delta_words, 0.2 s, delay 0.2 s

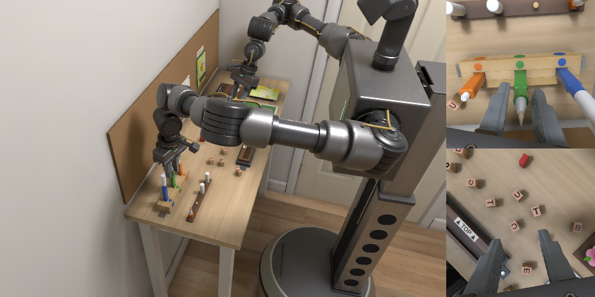R 75 770 1157, -29 93 -24, -64 0 77, 40. L -144 814 799, 0 100 0, -55 0 -84, 25. Base. Camera 923, 2 66 75, 100 -3 0

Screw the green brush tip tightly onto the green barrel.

R right 0 L left 1 ccw 12 close 16 B500500500
